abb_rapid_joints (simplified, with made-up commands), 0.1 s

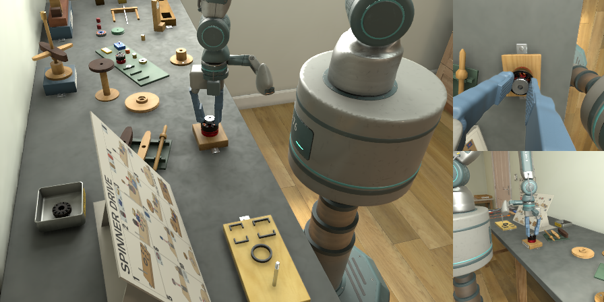R joints 17 37 138 -4 5 -90, 365 -100 67, -1 -1 -100, -98 21 1, 27. Torso joints 260. Base. Camera 501 797 704, -14 -76 -64, -99 17 2
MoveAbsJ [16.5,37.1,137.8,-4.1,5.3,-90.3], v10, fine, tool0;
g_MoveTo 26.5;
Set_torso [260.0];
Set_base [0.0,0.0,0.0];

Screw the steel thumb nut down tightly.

MoveAbsJ [15.5,37.3,137.3,-1.5,5.8,-61.3], v150, fine, tool0;
g_MoveTo 0.0;
